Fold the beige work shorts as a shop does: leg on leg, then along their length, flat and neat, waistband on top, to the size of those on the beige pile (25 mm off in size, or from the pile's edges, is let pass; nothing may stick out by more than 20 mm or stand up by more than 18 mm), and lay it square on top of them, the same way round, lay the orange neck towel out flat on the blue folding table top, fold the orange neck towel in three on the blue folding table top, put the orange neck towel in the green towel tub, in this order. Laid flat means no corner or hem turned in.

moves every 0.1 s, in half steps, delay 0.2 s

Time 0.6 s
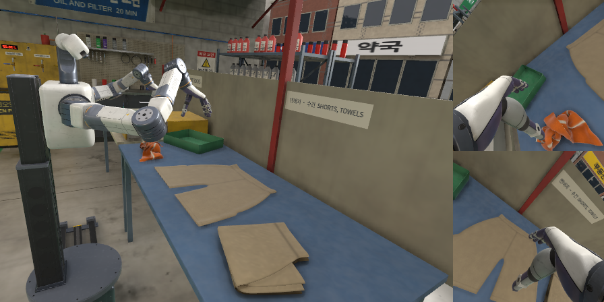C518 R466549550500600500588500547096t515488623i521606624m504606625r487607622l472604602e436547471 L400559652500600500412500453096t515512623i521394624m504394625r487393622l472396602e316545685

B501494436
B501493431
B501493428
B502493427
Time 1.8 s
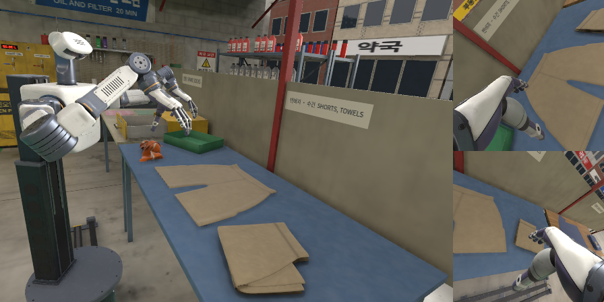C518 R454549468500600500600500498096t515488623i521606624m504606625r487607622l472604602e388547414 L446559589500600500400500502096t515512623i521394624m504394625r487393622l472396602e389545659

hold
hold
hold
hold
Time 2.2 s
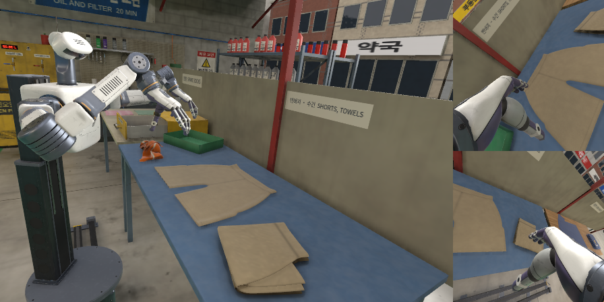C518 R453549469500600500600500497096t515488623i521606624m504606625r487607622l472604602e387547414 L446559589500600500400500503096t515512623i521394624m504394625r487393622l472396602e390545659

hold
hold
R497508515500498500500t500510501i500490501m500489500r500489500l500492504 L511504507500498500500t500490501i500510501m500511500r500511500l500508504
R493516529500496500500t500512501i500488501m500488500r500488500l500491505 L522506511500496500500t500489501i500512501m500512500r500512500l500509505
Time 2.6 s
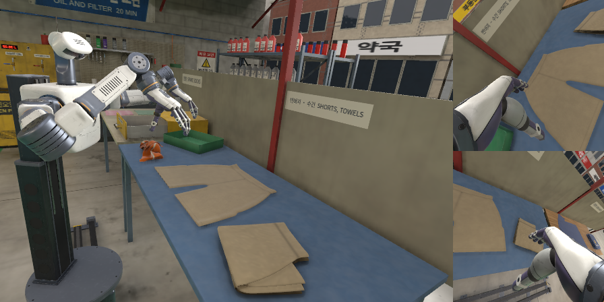C518 R453549468500600500600500497096t515488623i521606624m504606625r487607622l472604602e387547414 L446559589500600500400500503096t515512623i521394624m504394625r487393622l472396602e390545659

R489524540500494500500t500513501i500487500m500488500r500489500 L530510514500494500500t500487501i500513500m500512500r500512500
R490526544500494500500t500512500i500489500m500488500r500488500l501493503 L532512517500494500500t500488500i500511500m500512500r500512500l501507503
R488528549500494500500t500512500i500489500m500488500r500488500l501491503 L534514519500494500500t500488500i500511500m500512500r500512500l501509503
R487528550500494500500t500504500i500497500m500499500r500493500l500492502 L536512519500494500500t500496500i500503500m500501500r500507500l500508502
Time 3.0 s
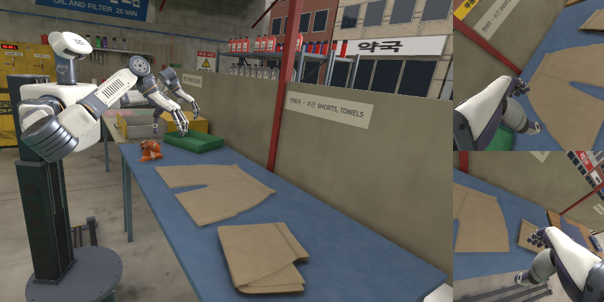C518 R452552474500600500600500500075t515502625i521591625m504593625r488593622l472596607e388548415 L451560591500600500400500500075t515499625i521409625m504407625r488407622l472404607e390546658

R486530555500492500500t501516499i500491500m500497500r500495500l500493501 L538514521500492500500t501484499i500509500m500504500r500504500l500507501
R486534558500492500500t500503500i500498500 L541516521500492500500t500497500i500502500m500502500r500502500
R484536562500492500500t501516498i500490499m500492499r500498500 L541520521502492499500t501484498i500510499m500508499
R484536565500492500500t499495500i500501500m500497500 L543522521502492499500t499504500i500499500m500502500
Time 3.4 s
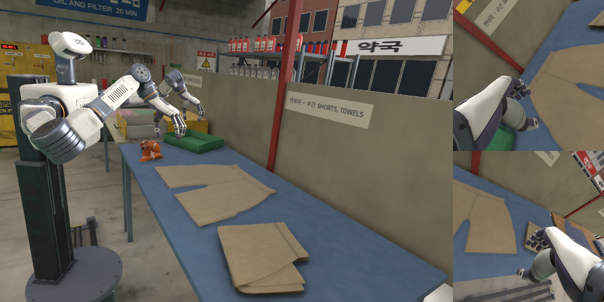C518 R449558484500600500600500505052t516516624i521581626m504585625r488583622l473585610e391550417 L458563595499600500400499495052t516485624i521419626m504415625r488417622l472415610e391547658

R482538569501490502500 L545524523499490498500
R482540572501490502500 L545524523499490498500
R480540573500490500500t500497500i500502500 L546526524500490500500i500498500
R478542577500490500500 L546528524500490500500
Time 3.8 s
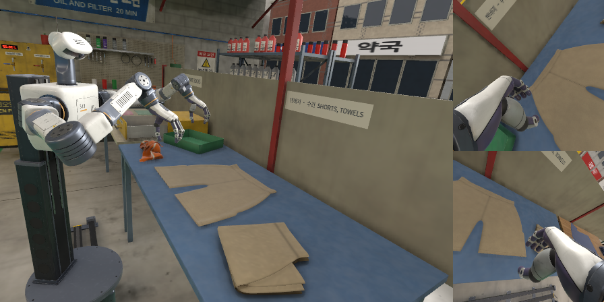C518 R446566498500600500599500511052t515514624i521580625m504581625r488582622l473584610e396553423 L467567599500600500401500489051t515486624i521420625m504419625r488418622l473416610e392549657

R478542577500488500500 L546532524502490499500
R478544580500488500500 L546532524502490499500
R476546582500488500500 L547534523500488500500
R478546583500490500500 L546536524499488498500
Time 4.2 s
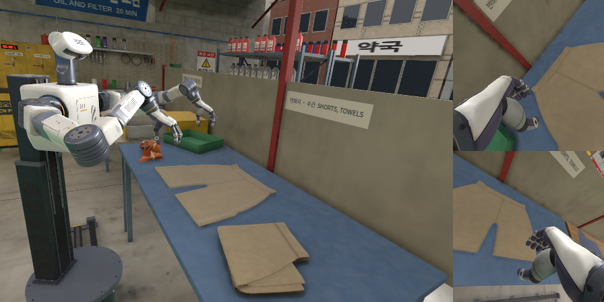C518 R442574513500600500598500518054t515513624i521581625m504581625r488582622l473584610e403556431 L476573604500600500402500482053t515487624i521419625m504418625r488418622l473416610e394551655

R476546584502490499500e529530564 L545538523499488498500
R476544584502488499500 L545538523502488499500
R474546586501488502500 L543538521502488499500
R476544584501488502500 L542540520502490499500
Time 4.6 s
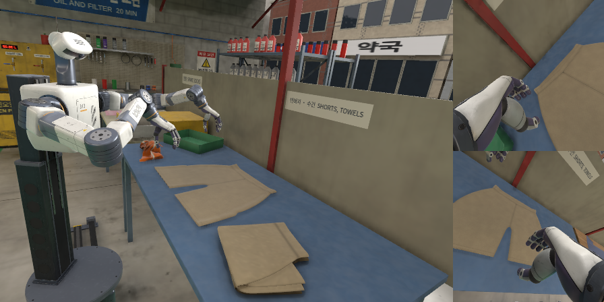C518 R437583530500600500597500526054t515512624i521581625m504581625r488582622l473584610e409561442 L485580609500600499403499474053t515487624i521419625m504418625r488418622l473416610e397553652

R475544583500488500500 L539540522500488500500
R475544583500488500500 L538540521500488500500
R475544583500490500500e511526571 L536540519499488498500
R476544582502490499500e506530570 L537542516500490497500
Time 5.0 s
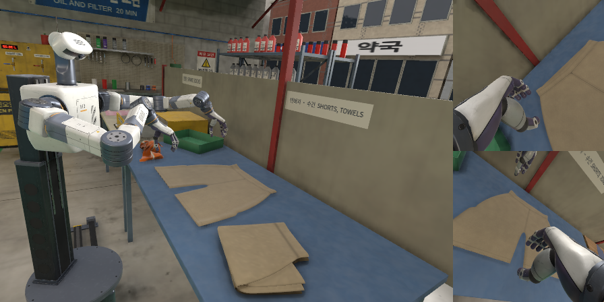C518 R432592546500600500594500534054t515512624i521581625m504581625r488582622l473584610e414565456 L494588613499600500406499467053t515487624i521419625m504418625r488418622l473416610e400556649

R475542580502488499500 L535540518502490499500
R475540577500488500500 L534540516502490499500
R477540576500490500500 L531540516500492500500
R476538574502490499500 L527542514500494500500
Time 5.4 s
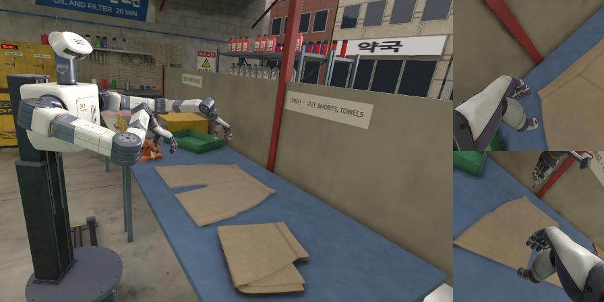C518 R427601563500600500591500541054t515512624i521581625m504581625r488582622l473584610e415570470 L501596617500600500408500460053t515487624i521419625m504418625r488418622l473416610e403558644

R477536573502490499500 L524542514500494500500
R478534567500490500500e497504557 L523540512
R480532563500492500500e499490552 L523540512500496497500
R480530561500492500500e497494549 L522540511502496499500
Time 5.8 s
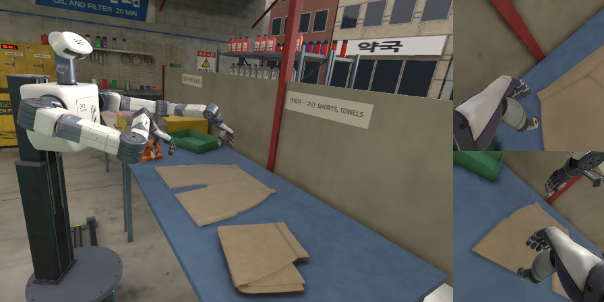C518 R423608578500600500588500547054t515512624i521581625m504581625r488582622l473584610e415573483 L506604619499600500410499456053t515487624i521419625m504418625r488418622l473416610e406561640

R482528556502492499500e492502548 L518540509500494500500
R482528554503492500500 L516536507
R484526550503492500500 L516536507500496500500
R485522548500494500500 L515532506502496499500
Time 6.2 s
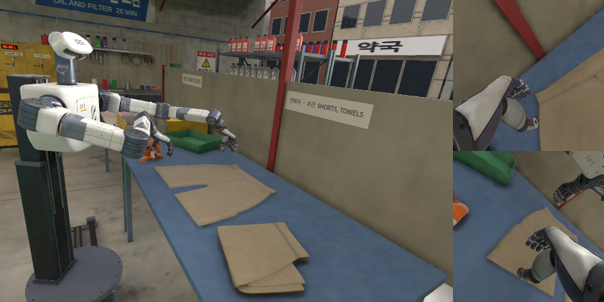C518 R419614588500600499586500552054t515512624i521581625m504581625r488582622l473584610e414572493 L510611621499600500411499454053t515487624i521419625m504418625r488418622l473416610e408564636

R486520543500494500500 L512530505
R486518537500494500500 L509526505
R492512522 L505516503500498500500
hold
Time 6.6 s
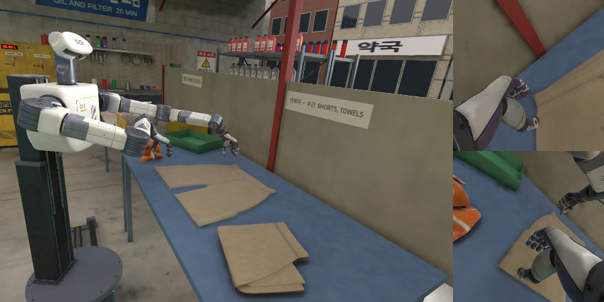C518 R416618598500600500583500555054t515512624i521581625m504581625r488582622l473584610e412573502 L513618623500600500413500451053t515487624i521419625m504418625r488418622l473416610e410566632

hold
hold
L500500500
R498502501 L501502502
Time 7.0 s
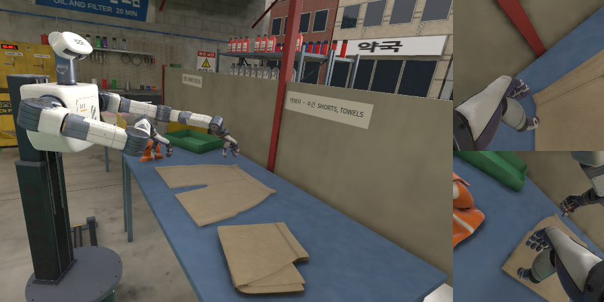C518 R415620600500600500582500557054t515512624i521581625m504581625r488582622l473584610e411574504 L513620623500600500413500451053t515487624i521419625m504418625r488418622l473416610e411566630

R500506503 L506506501
R500512503 L508512501
R501518502 L510516500
R501522502 L511520501
R501524502 L513524500
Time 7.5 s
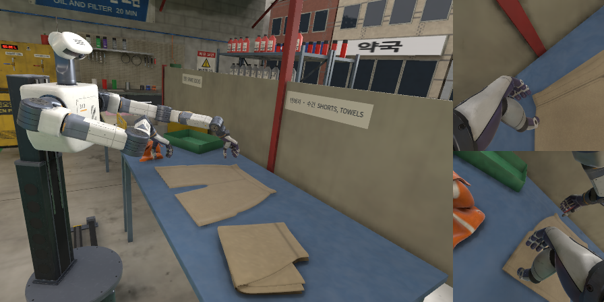C518 R415621601500600500582500557054t515512624i521581625m504581625r488582622l473584610e411574504 L514621623500600500413500451053t515487624i521419625m504418625r488418622l473416610e412567629

R501528502 L513528500
R501528502e493520501 L508528501
R501528502 L504528499
R500526500 L503528500
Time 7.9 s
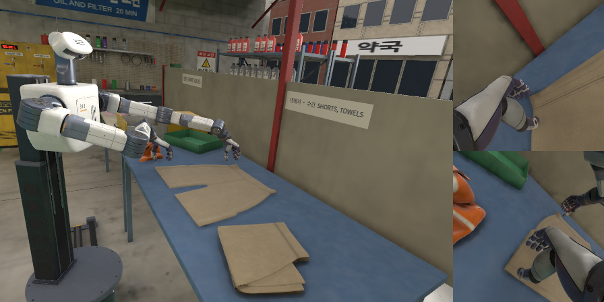C518 R416626601500600500582500557054t515512624i521581625m504581625r488582622l473584610e410576504 L517626623499600500413499451053t515487624i521419625m504418625r488418622l473416610e413568624

R500524500 L502526499
R500520500e492518499 L500522500
R501516502e490522498 L500518500
R500510500 L500510500
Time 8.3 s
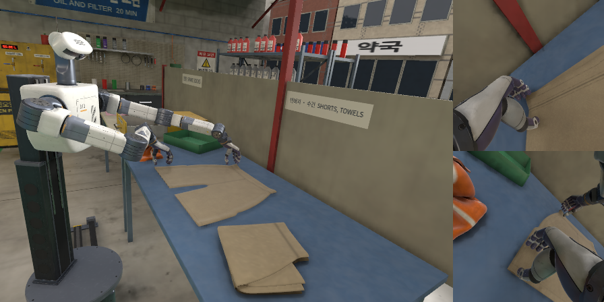C518 R416631601500600500582500557054t515512624i521581625m504581625r488582622l473584610e409580504 L517631623499600500413499451053t515487624i521419625m504418625r488418622l473416610e414570620

hold
hold
hold
R500504500 L500502500
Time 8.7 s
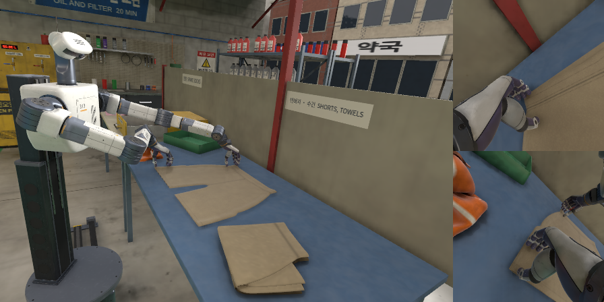C518 R416633601500600500582500557054t515512624i521581625m504581625r488582622l473584610e408582504 L517634623500600500413500451053t515487624i521419625m504418625r488418622l473416610e414571619

R500506500 L500506500
R500508500 L500508500
R500506500 L500508500
R500508500 L500506500
R500508500 L500506500
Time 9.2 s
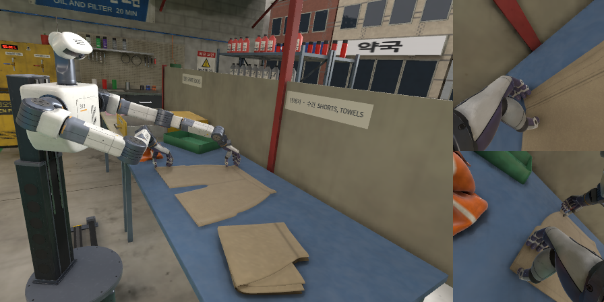C518 R416635601500600500582500557054t515512624i521581625m504581625r488582622l473584610e408583504 L517635623500600500413500451053t515487624i521419625m504418625r488418622l473416610e414571619

R500508500 L500508500
R500506500 L500508500
R500506500 L500508500
R500506500 L500506500
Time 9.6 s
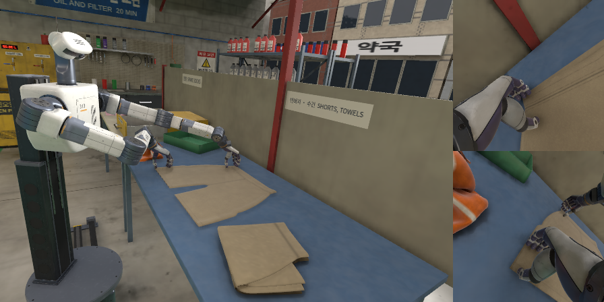C518 R416636601500600500582500557054t515512624i521581625m504581625r488582622l473584610e407583504 L517636623500600500413500451053t515487624i521419625m504418625r488418622l473416610e415572618

R500508500 L500508500
R500508500
L500508500
R501508502 Lm500501500
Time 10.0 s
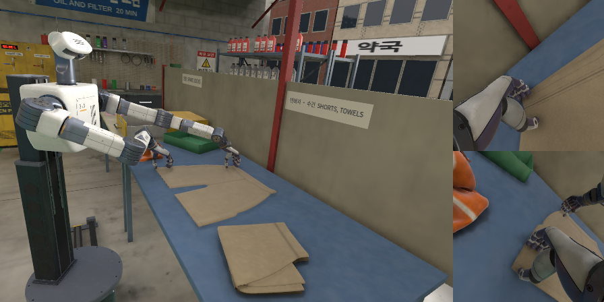C518 R416637601500600500582500557054t515512624i521581625m504581625r488582622l473584610e407584504 L518636623500600500413500451053t515487624i521419625m504418625r488418622l473416610e415572617

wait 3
Rt501505500i500495500m500495500r500495500l500497500 L498508501t500495500i500505500m500505500r500505500l500503500
R504508502 L496510498
R505508503t501505500i500495500m500495500r500495500l500497500 L495510497i500505500m500505500r500505500l500503500
R508506504t500505500i500495500m500495500r500495500l500497500 L493508498t500496500i500505500m500505500r500505500l500503500
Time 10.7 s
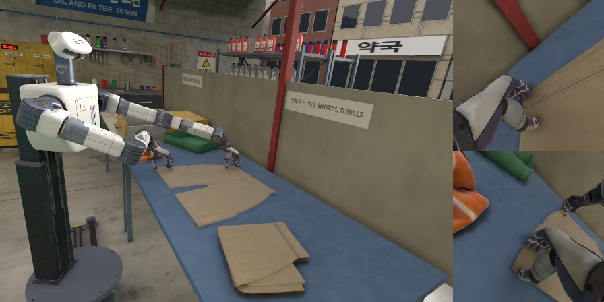C518 R416637601500600500582500557051t514513624i521579625m504580625r488579622l473582610e407584504 L517637623500600500413501451049t515486624i521421625m504421625r488420622l473418610e415572617

R508506504i500495500m500495500r500495500 L493510498498500501500t501496500i500505500r500505500
R508508504t500499500i500495500m500495500r500495500l500497500 L493510498t501496500i500505500m500504500r500505500l500503500
R507508505i500495500m500495500r500495500l500497500 L493510498t500496500i500505500m500504500r500505500l500503500
R508506504t501499500i500494500m500495500r500495500l500497500 L493510498t500496500i500505500m500504500r500505500l500503500
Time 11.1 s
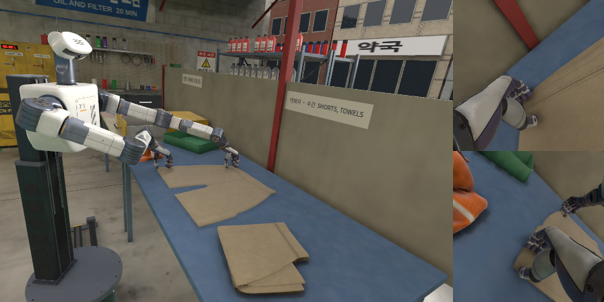C518 R417637602500600500582500557043t514516624i521573626m504575625r488573622l473578610e407583505 L516637622501600500413501451040t515481624i521425625m504426625r488427622l472422610e414573620

R508506504i500494500m500495500r500495500l500497500 L493510498t500496500i500505500m500504501r500505500l500503500
R508508504i500494500m500495500r500494500l500497500 L493510498t500496500i500505500m500504501r500505500l500503500
R508508504i500494499m500495500r500494500l500496500 L493510498t500496500i500505500m500504500r500505500l500504500
R507508502i500494499m500495500r500494500 L493510498t500496500i500506500m500505500r500505500l500504500
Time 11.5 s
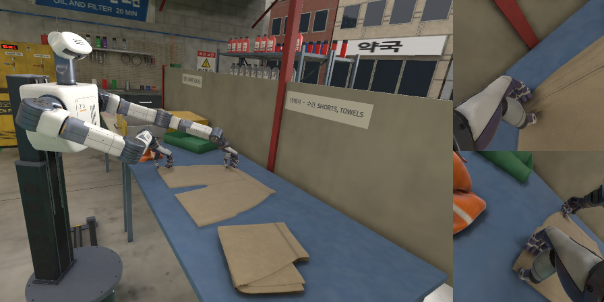C518 R418637603500600500582500557040t514513624i521567626m504569625r488566622l473575610e407583506 L515637622501600500413501451031t515477624i521430626m504431625r488433622l472425610e413573622

R508506504i500494500m500495500r500494500l500496500 L493510498t500495500i500506500m500505500r500505500l500504500
R508506504m500495500r500494500l500495500 L492510496t500495500i500506500m500505500r500505500l500505500
R508508504i500496500m500495500r500494500l500495500 L493510498t500495500i500507500m500505500r500505500l500505500
R507508505i500495500m500495500r500494500l500494500 L493510498t500495500i500507500m500505500r500505500l500506500
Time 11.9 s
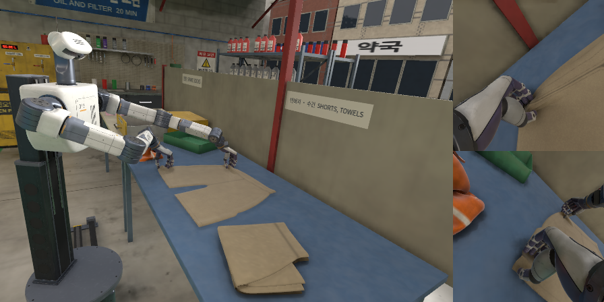C518 R419637604500600500582500557034t515512624i521560625m504563625r488558622l472570610e407583506 L514636621501600500413501451021t515472625i521436626m504436625r488440622l472431610e412573624

R507508505i500495500m500495500r500494500l500494500 L493512498t500494500i500507499m500505500r500505500l500506499
R508506504i500495500m500495500r500494499l500494500 L493512498t500494500i500508499m500505500r500506500l500506499
R507508502i500495500m500495500r500495499l500494499 L493510498t500493499i500506499m500505500r500506500l500506500
Ri500495499m500495500l500494499 Lt500492499i500502499m500506499r500506500
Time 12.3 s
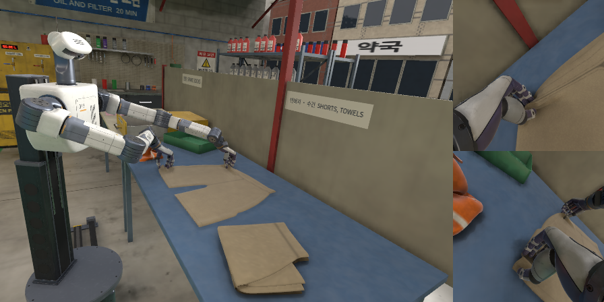C518 R420637604500600500582500557029t515512624i521554625m504558625r488552622l472563610e407583507 L513636620501600500413501451013t515469625i521441626m504441626r488445622l472437609e411573625

Ri500495499m500495500l500494500 Lt500492499m500506499l501505500
Rm500495500 Lt500497499i500502499m500501499r500500499l501507500
Rm500495500l501495500 Lt501483494i500510497m500505498r500500499
Rt500509500i500502501m501499500l501495500 Lt503469486i499517494m501509496l500504500
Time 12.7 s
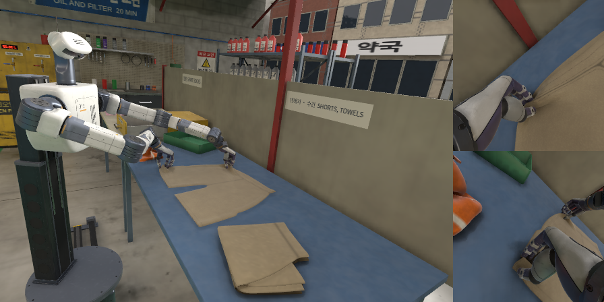C518 R421637605500600500582500557022t515513624i521547625m503552625r488547621l472555609e407582507 L512636620501600500413501451005t515465626i521444625m504445626r488452622l472445609e411574626

Rt501524497i499495498m501497498 Lt505461480i498520491m501512495
Rt503537491i498486493m501493496 Lm501511495
Rt505541485i498480490m501489495
Rt504534486m501489495 L501510504t504463480i497519491l500501500
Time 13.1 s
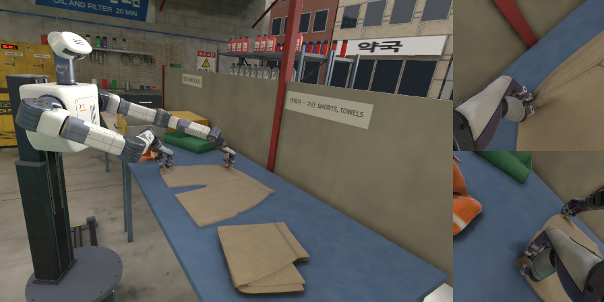C518 R421637605500600500582500557005t515526623i520545624m504548624r488547621l473550609e407582507 L512636620500600500413500451000t516462624i522448625m504447625r488452621l472450609e411574626

Rm501490496
Rt504533485 L500510503
Rt504534485
hold
hold
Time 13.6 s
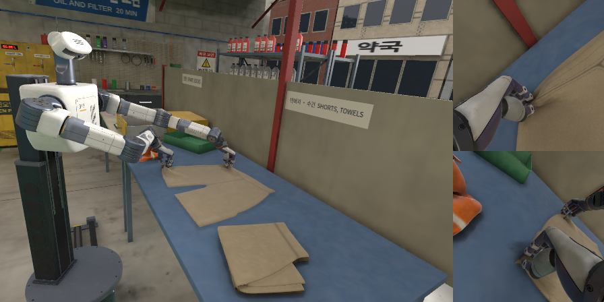C518 R421637605500600500582500557000t515531623i520545624m504546625r488547621l473549609e407582507 L512636620500600500413500451000t516462624i522448625m504447625r488452621l472451609e411574626

R503496497 L500506503
R505486496i498481490 L500502503
R505474493 L500498503502500499500
R506466492 L500492503
R507462489 L500488503i497520490
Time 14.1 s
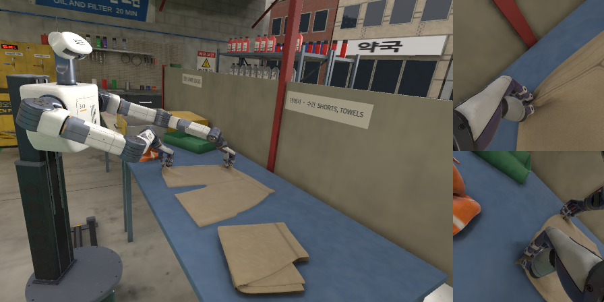C518 R421635604500600500582500557000t515532623i521546624m504546625r488547621l473549609e407582507 L512636620500600500413500451000t516462624i522448625m504447625r488452621l472451609e411573627

R508462488 L500484500502500499500
R509458485 L502484499
R510456484 L502484499502500499500
R509452482e512482483 L502482499
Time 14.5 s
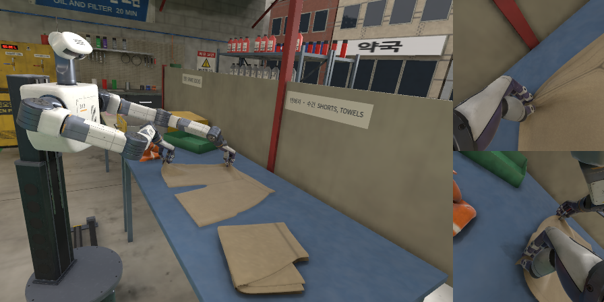C518 R423628602500600500582500557000t515532623i521546624m504546625r488547621l473549609e410578504 L512634620501600501413502451000t516461624i521447625m504447625r488452621l472451609e410573628

R512454480 L500480497502500499500
R513452479 L502478496500500497500
R517450476e516462479 L502478496502500496500
R515452475e519448476 L502478496
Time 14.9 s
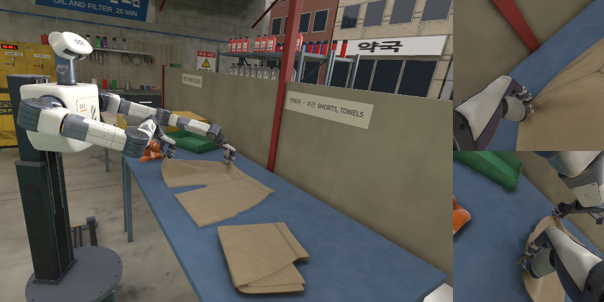C518 R425618598500600500582500557000t515532623i521546624m504546625r488547621l473549609e412574501 L513630619502600502413503451000t516461624i521447625m504447625r488452621l472451609e410571629

R517452473e518446472 L503478495502500499500
R517454470503500503500e516452466 L503478495504500499500
R519452469504500505500e514454460 L504478492507500499500
R521456465507500505500e511462457 L504480489508498501500
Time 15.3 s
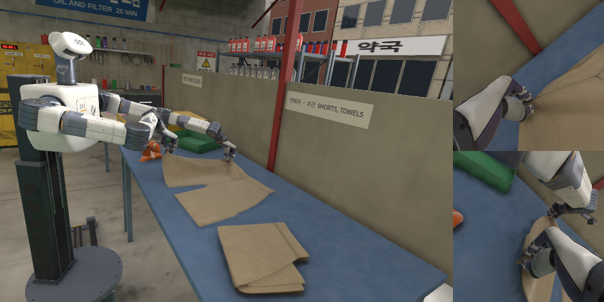C518 R428609593500600500582500557000t515532623i521546624m504546625r488547621l473549609e416565496 L513626619504600503413505451000t516461624i521447625m504447625r488452621l472451609e410570630

R522456464507500505500e510458453 L505478488507498499500
R524460463508500506500e509454454 L505480491509500498500
R522460464507500505500e506462454 L505482491510500500500
R522464464507500505500 L505482488508500501500
